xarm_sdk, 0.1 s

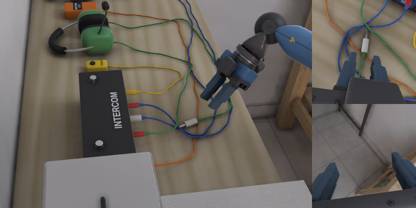R 468 -7 127, 61 43 -67, 76 -54 35, 94. L 311 592 69, -15 61 -78, 97 23 0, 28. Base. Camera -428 942 772, 71 -20 -67, -23 -97 4
right.set_servo_cartesian([468.3, -6.8, 127.3, 152.0, -41.0, 73.9])
right.set_gripper_position(850)
left.set_servo_cartesian([310.9, 592.4, 69.5, 180.0, -39.0, 103.5])
left.set_gripper_position(258)
base.move(0.0, 0.0, 0.0)

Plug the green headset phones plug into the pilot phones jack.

right.set_servo_cartesian([468.3, -7.1, 127.3, 152.0, -41.0, 73.9])
left.set_servo_cartesian([310.0, 598.1, 66.9, 179.9, -38.8, 103.5])
base.move(0.0, -0.1, 0.0)
